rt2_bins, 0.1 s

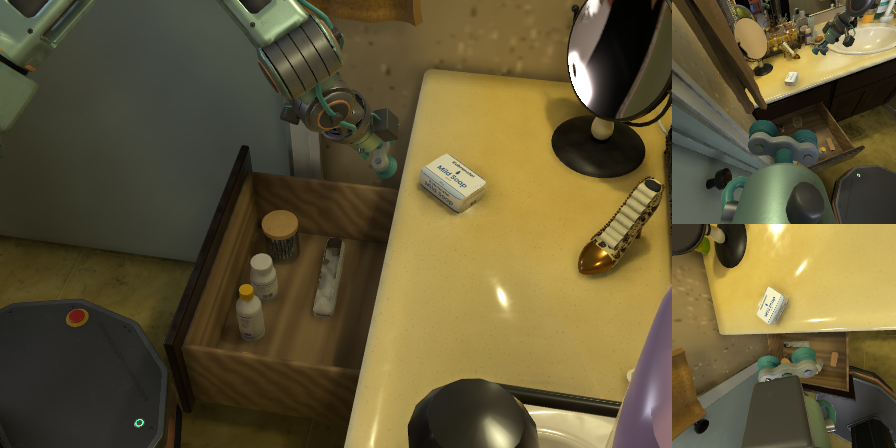R 573 -397 941, 57 4 -82, -54 -74 -41, 40. L 486 60 1084, 47 -71 -52, -88 -30 -38, 40. Camera 23 -1140 1803, 36 57 -74, 83 -55 -3

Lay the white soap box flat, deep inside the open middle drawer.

0 140 131 122 112 131 149 0 128 128 128 128 128 128 0
